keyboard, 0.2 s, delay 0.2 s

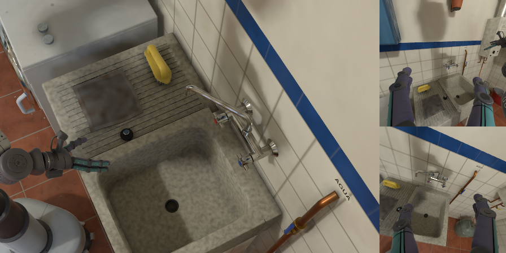R -159 960 376, 78 50 37, 58 -36 -73, 83, tips 0 -50 96, 8 49 97, -8 49 97. L -575 944 718, 100 7 0, 0 6 -100, 83, tips 0 50 96, 8 -49 97, -8 -49 97. Camera 1738, 4 91 42, 100 -5 0

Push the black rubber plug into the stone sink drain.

R> x25 thumb 0 6 0 index 0 -7 0 middle 0 -7 0
